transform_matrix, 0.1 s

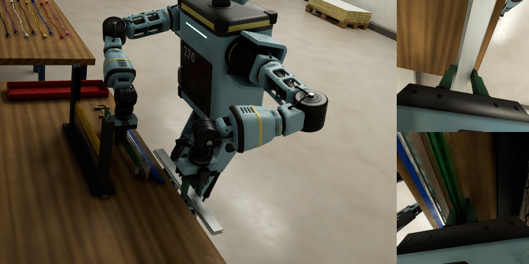R 366 2 51, 0 -1 -100, 100 0 0, 14. L 339 529 206, 0 0 -100, -100 -2 0, 38. Base. Camera 889 1297 946, -49 -72 -49, -87 46 20
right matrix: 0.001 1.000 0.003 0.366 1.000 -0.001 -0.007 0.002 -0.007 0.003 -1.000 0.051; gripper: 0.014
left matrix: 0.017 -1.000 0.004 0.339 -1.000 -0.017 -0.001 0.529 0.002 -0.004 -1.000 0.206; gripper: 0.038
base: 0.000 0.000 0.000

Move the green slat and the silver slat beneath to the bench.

right matrix: 0.001 1.000 0.003 0.366 1.000 -0.001 -0.009 0.001 -0.009 0.003 -1.000 0.029; gripper: 0.000
left matrix: 0.017 -1.000 0.004 0.339 -1.000 -0.017 -0.003 0.529 0.003 -0.004 -1.000 0.207; gripper: 0.000
